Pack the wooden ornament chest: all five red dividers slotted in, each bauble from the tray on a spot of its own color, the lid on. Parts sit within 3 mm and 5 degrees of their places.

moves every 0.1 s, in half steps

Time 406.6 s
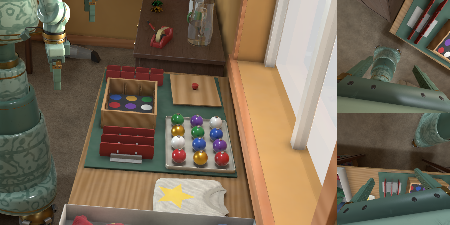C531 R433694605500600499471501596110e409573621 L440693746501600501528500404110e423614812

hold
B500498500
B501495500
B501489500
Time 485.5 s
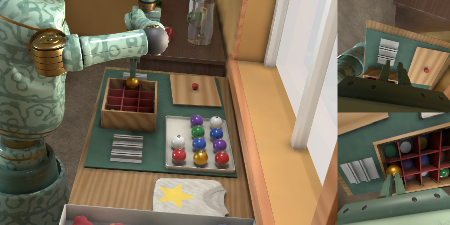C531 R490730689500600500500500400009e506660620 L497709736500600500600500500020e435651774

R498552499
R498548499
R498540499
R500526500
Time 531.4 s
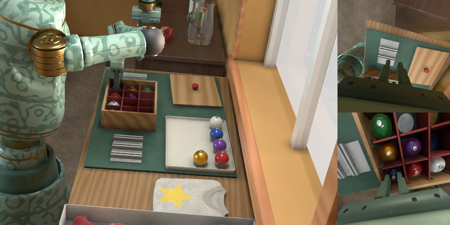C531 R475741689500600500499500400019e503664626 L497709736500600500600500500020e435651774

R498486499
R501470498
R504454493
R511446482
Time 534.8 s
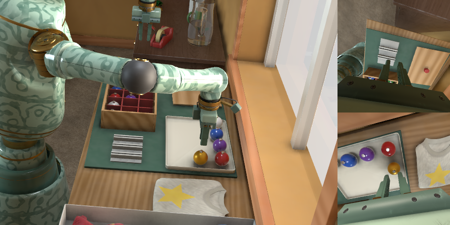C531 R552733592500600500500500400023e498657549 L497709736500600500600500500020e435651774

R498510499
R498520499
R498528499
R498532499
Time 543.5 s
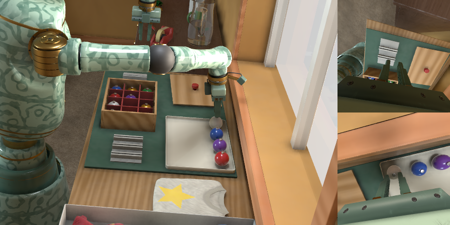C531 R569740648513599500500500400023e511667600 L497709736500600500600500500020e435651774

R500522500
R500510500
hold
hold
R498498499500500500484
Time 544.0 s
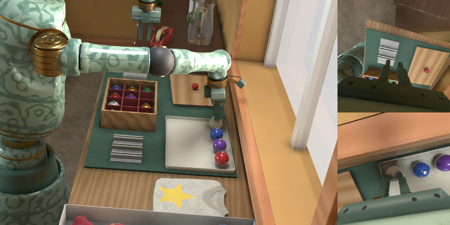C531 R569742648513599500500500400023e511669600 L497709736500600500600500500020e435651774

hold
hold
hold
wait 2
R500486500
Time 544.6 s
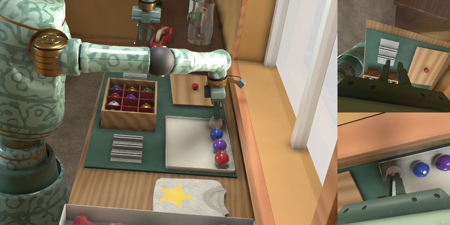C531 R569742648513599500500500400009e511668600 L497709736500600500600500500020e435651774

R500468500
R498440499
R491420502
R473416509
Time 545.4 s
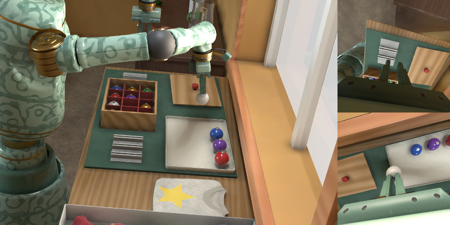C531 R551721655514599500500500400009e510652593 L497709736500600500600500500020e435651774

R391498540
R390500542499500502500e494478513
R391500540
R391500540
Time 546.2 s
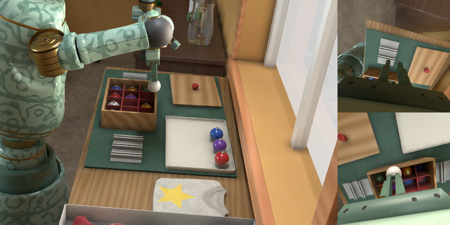C531 R509722672514599500500500400009e508647603 L497709736500600500600500500020e435651774

R456514515
R479510507
R493504502
hold
hold
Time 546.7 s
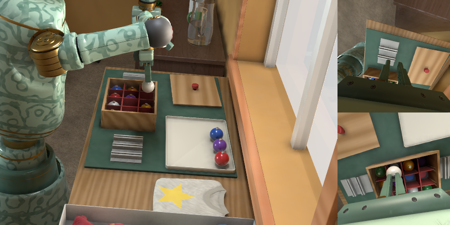C531 R505724674513599500500500400009e507648606 L497709736500600500600500500020e435651774

hold
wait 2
R498504499
R498510499
R500522500
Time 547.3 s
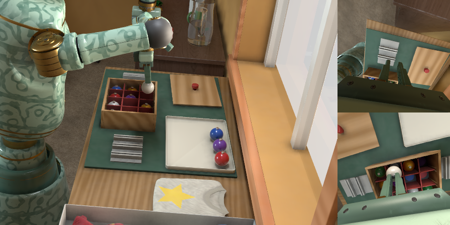C531 R505725674513599500500500400009e508649606 L497709736500600500600500500020e435651774

R500534500
R498546499
R498552499
R498548499
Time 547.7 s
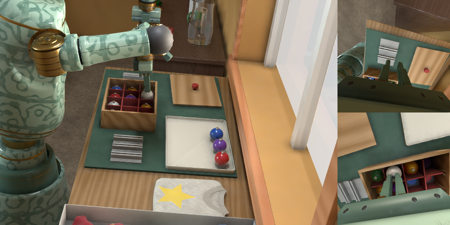C531 R505736674513599500500500400009e508655607 L497709736500600500600500500020e435651774

R500540500
R500528500
R500516500500498500511
hold
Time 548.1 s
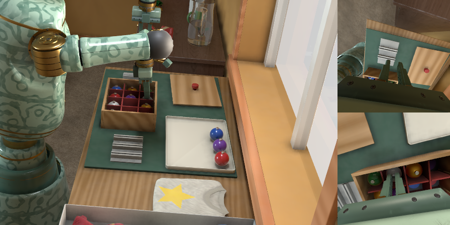C531 R505741674513599500500500400009e509659608 L497709736500600500600500500020e435651774

R498500499
hold
hold
hold
R498488499
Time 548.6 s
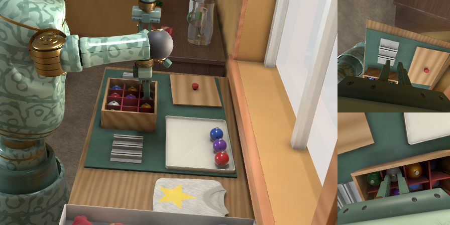C531 R505741674513599500501500400020e509659608 L497709736500600500600500500020e435651774

R501474498
R505456495
R511446491
R529456479499502502500
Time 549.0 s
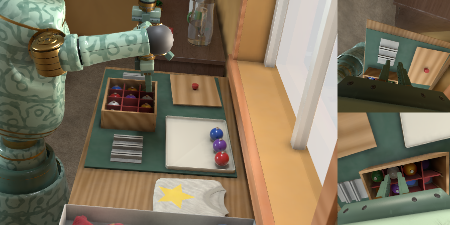C531 R507732673513599500500500400020e509654606 L497709736500600500600500500020e435651774

R549474466499502502503
R568488453501500504500
R580496444501500504500
R586500439498500506500
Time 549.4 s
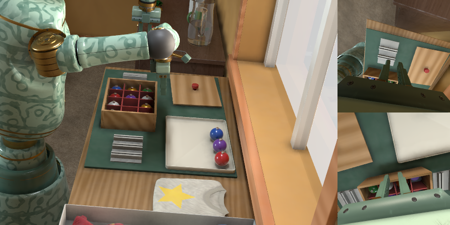C531 R522729662510600500500500400023e510652595 L497709736500600500600500500020e435651774

R586500439498500506500
R585498441
R586498439501500504500
R586500439
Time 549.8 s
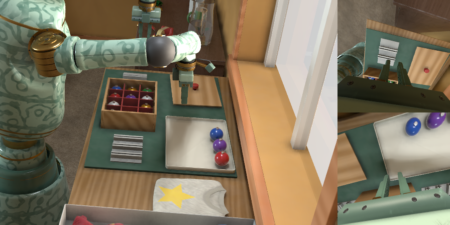C531 R538729650506600500500500400023e510654586 L497709736500600500600500500020e435651774

R585500441499500504500
R585498441499500504500
R583498441501500504500
R579502443501500504500
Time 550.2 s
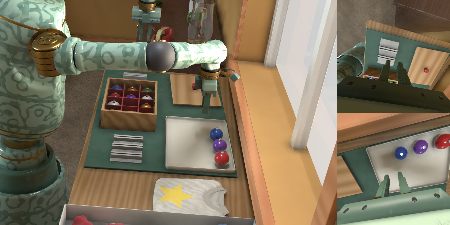C531 R558730635502600500500500400023e510657583 L497709736501600500600499500020e435651774

R570508451
R549512466
R529512479498500499500
R513506491
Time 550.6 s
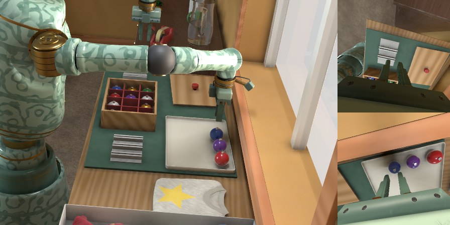C531 R567732628500600500500500400023e511661586 L497709736500600500600500500020e435651774

hold
R500500500500500500500
hold
hold
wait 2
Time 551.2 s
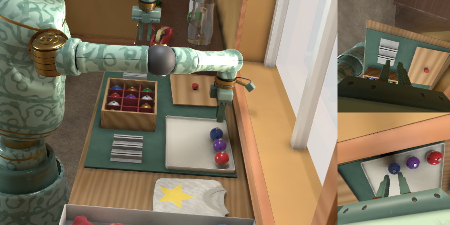C531 R568732628500600500500500400023e511661587 L497709736500600500600500500020e435651774

R499502498
R499508496
R499520496
R501528498
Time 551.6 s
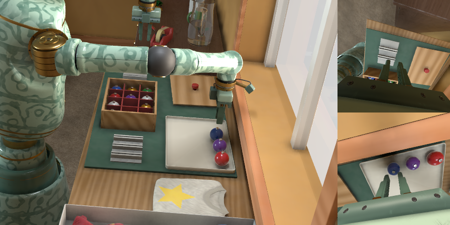C531 R568734628500600500500500400023e511663586 L497709736500600500600500500020e435651774

R500534500
R498532501
R498522499
R500514500
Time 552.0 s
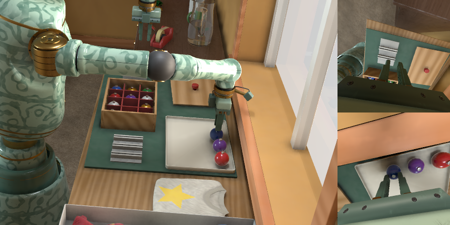C531 R568741628500600500500500400023e511666587 L497709736500600500600500500020e435651774

R500506500
hold
R498498499500500500484
hold
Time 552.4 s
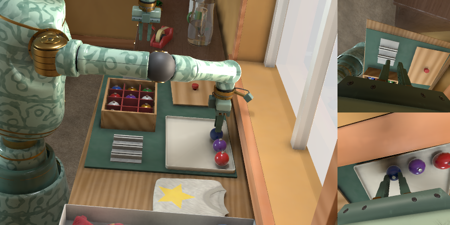C531 R568742628500600500500500400015e511667588 L497709736500600500600500500020e435651774

hold
hold
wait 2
R499488498
R499472498
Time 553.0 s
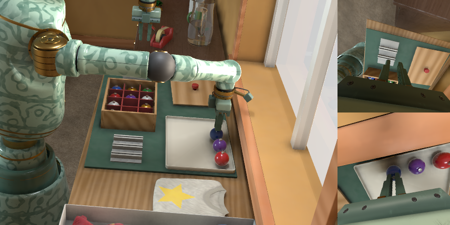C531 R568742628500600500500500400009e511667587 L497709736500600500600500500020e435651774

R498446499
R495426503
R479420507
R461428512
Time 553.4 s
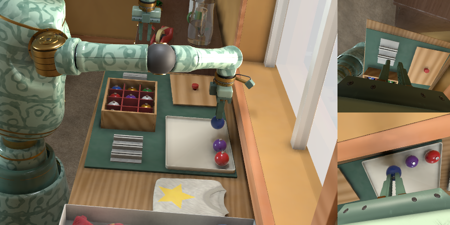C531 R566728629500600500500500400009e510658585 L497709736500600500600500500020e435651774

R438450522
R419472529
R407488536
R400496536e493480481
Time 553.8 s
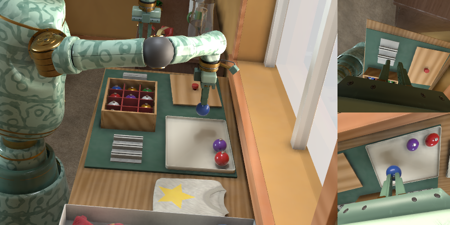C531 R551720635501600500500500400009e508651578 L497709736500600500600500500020e435651774

R398500537e495484490
R398500537e495486495
R398500537
R398502537
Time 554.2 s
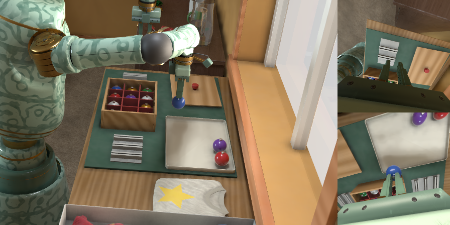C531 R532720642501600500500500400009e507648577 L497709736500600500600500500020e435651774

R400500538
R400500538
R398500537
R398502537
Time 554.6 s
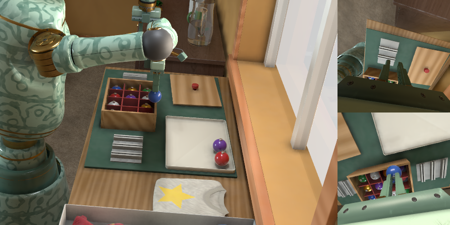C531 R509721651501600500500500400009e508647582 L497709736500600500600500500020e435651774

R407504536
R418508531
R440512522
R463514514
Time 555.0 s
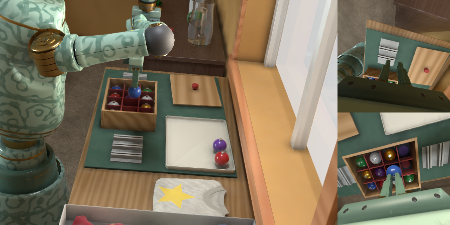C531 R492722658501600500500500400009e509648591 L497709736500600500600500500020e435651774

R482510505
R494504500500500500500
hold
R500498500
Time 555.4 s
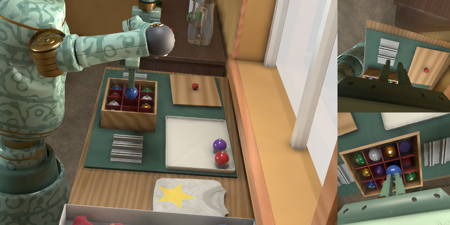C531 R490724659500600500500500400009e509649593 L497709736500600500600500500020e435651774

hold
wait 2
R498504499
R500512500
R501524498
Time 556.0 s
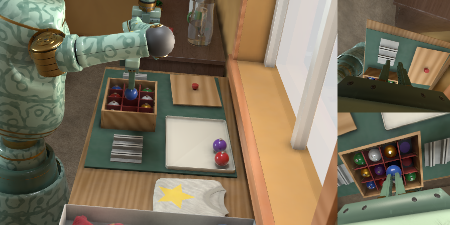C531 R490725659500600500500500400009e509649593 L497709736500600500600500500020e435651774

R500534500
R498546499
R498552499
R498550499
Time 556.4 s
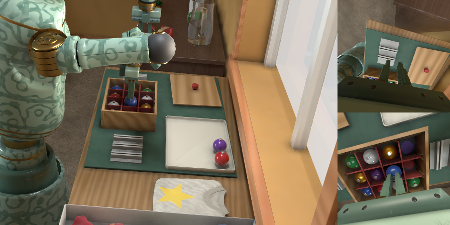C531 R490736659500600500500500400009e510655594 L497709736500600500600500500020e435651774

R498540499
R500526500
R500516500500500500510
hold
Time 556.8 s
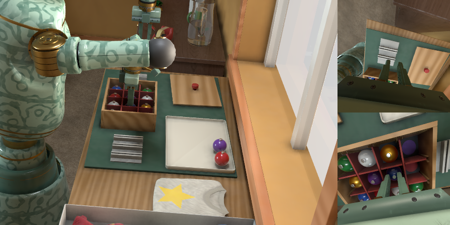C531 R490741659500600500500500400019e511659595 L497709736500600500600500500020e435651774

hold
hold
hold
hold
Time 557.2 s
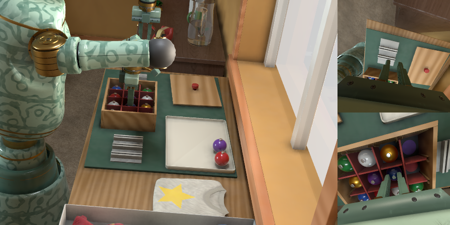C531 R490741659500600500500500400019e511660595 L497709736500600500600500500020e435651774

hold
R499488498
R501472498
R505454495e495464488
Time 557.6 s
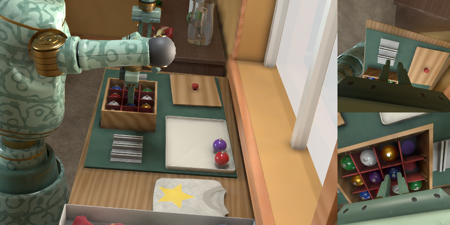C531 R490738659500600500500500400019e510658595 L497709736500600500600500500020e435651774

R513446491
R533458480
R555478468500500500504
R575492455
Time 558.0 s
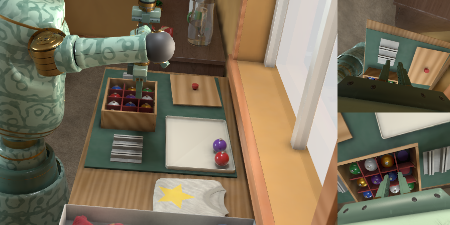C531 R499730654500600500500500400023e509652588 L497709736500600500600500500020e435651774

R588496448
R593498445
R593498445
R593500445
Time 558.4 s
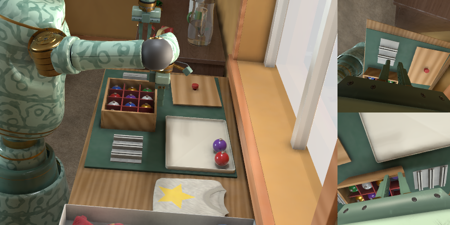C531 R516730643500600500500500400023e508652575 L497709736500600500600500500020e435651774

R594500446
R594498448
R594498446
R593498445
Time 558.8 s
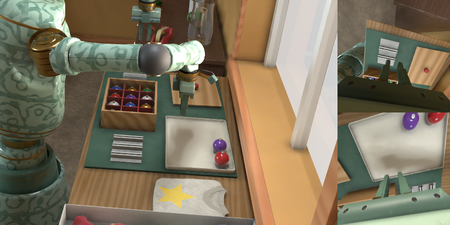C531 R539730629500600500500500400023e506653569 L497709736500600500600500500020e435651774

R593500445
R592500447
R592500447
R587500452
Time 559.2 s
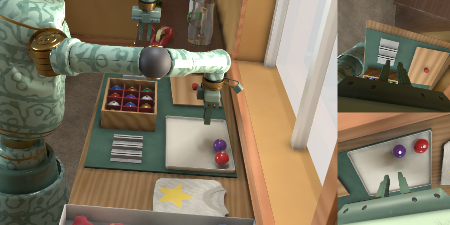C531 R556730619500600500500500400023e507655570 L497709736500600500600500500020e435651774

R577504457
R556510470
R534516483
R515510492
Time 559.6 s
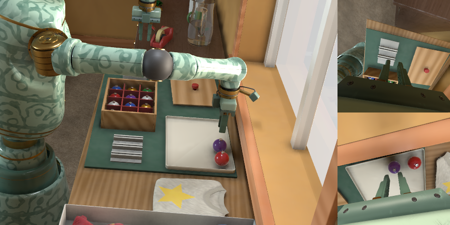C531 R568732611500600500500500400023e509659574 L497709736500600500600500500020e435651774

hold
R499498502
R499498502
hold
hold
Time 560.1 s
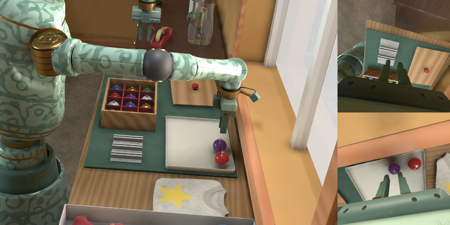C531 R569732611500600500500500400023e509660575 L497709736500600500600500500020e435651774

hold
R499504498502500501500
R501510498
R501520498
R498528499
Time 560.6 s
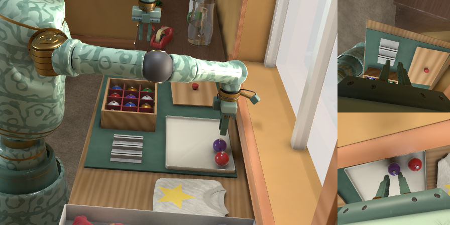C531 R569735611500600500500500400023e509661575 L497709736500600500600500500020e435651774

R498534499
R500532500
R498524499
R500514500
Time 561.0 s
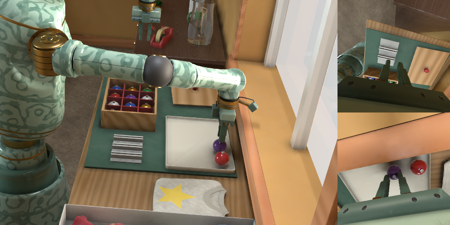C531 R569741611500600500500500400023e509665576 L497709736500600500600500500020e435651774

R498506499
hold
hold
R501498498500500500484
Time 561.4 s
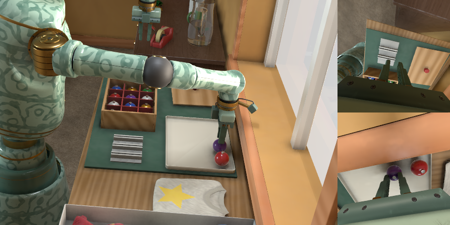C531 R569742611500600500500500400023e509666576 L497709736500600500600500500020e435651774

hold
hold
hold
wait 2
R498490499
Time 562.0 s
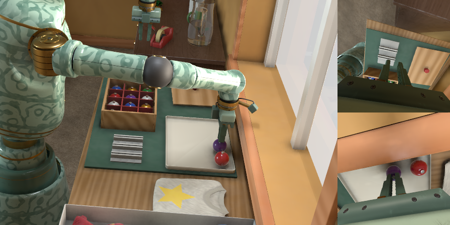C531 R569742611500600500500500400009e509666576 L497709736500600500600500500020e435651774

R498474499
R498446499
R495426503
R481420509
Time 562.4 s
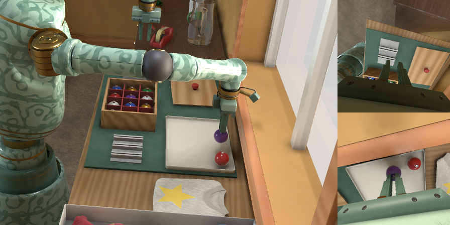C531 R568730611500600500500500400009e509660574 L497709736500600500600500500020e435651774

R464428517
R442448527
R423470536e487464473
R411488541
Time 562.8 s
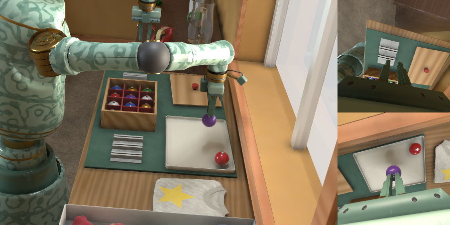C531 R555721618501600500500500400009e506651568 L497709736500600500600500500020e435651774

R406496546
R403498547
R401500547
R404500545
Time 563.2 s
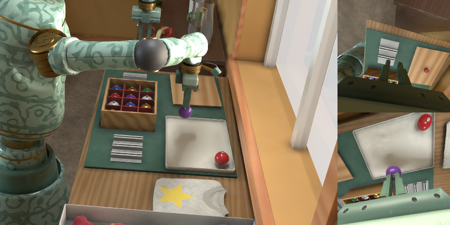C531 R535721628501600500500500400009e504648565 L497709736500600500600500500020e435651774

R403500547
R403500547
R405500548499500502500
R411504543
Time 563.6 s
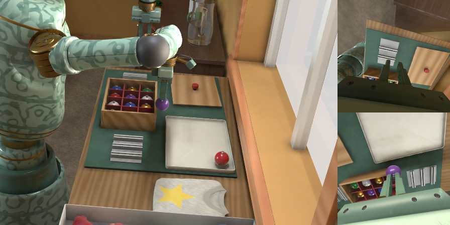C531 R516721639501600500500500400009e505647569 L497709736500600500600500500020e435651774

R423510538
R444514528
R463512519
R483506508
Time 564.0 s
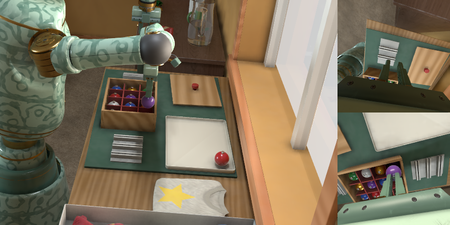C531 R506723644500600500500500400009e507648575 L497709736500600500600500500020e435651774

R493502502
hold
hold
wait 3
R501504498
